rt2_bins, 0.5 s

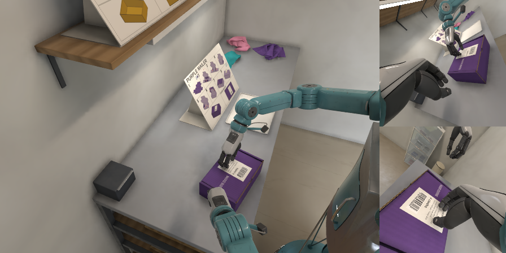R 533 -8 883, 0 1 -100, 19 98 1, 29, tips 15 25 125, 21 69 125, 4 68 125. L 479 232 947, 17 -18 -97, -65 72 -25, 14, tips 15 -32 125, 21 -61 126, 4 -61 125. Base. Camera 339 606 1667, 38 -62 -68, -86 -50 -2

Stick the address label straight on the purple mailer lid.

0 120 129 125 128 127 128 176 128 128 128 128 128 128 128 129 128 128 128 128 128 128 128 217 128 128 128 128 128 128 128 128 128 128 128 128
